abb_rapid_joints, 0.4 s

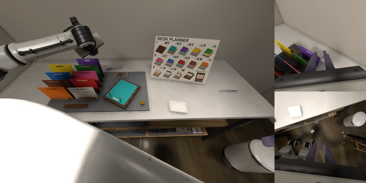R joints 119 74 -104 124 -76 97 -130, 350 -320 1031, 0 0 -100, 0 -100 0, 30. L joints 70 73 -68 115 34 -90 -74, 534 504 1036, 54 57 -62, 83 -47 29, 27. Torso joints 379. Base. Head 24 52. Camera 139 31 1342, 57 25 -78, 41 -91 0
T_ROB_R: MoveAbsJ [118.6,74.2,-104.0,124.1,-76.2,96.9,-130.2], vmax, fine, tool0;
T_ROB_R: g_MoveTo 30.0;
T_ROB_L: MoveAbsJ [69.6,73.4,-68.0,114.5,34.1,-90.0,-74.1], vmax, fine, tool0;
T_ROB_L: g_MoveTo 27.4;
Set_torso [379.4];
Set_base [0.0,0.0,0.0];
Set_head [24.1,51.6];

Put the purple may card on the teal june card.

T_ROB_L: MoveAbsJ [77.3,66.6,-62.0,85.1,59.3,-95.1,-75.5], vmax, fine, tool0;
Set_base [0.1,0.0,0.0];
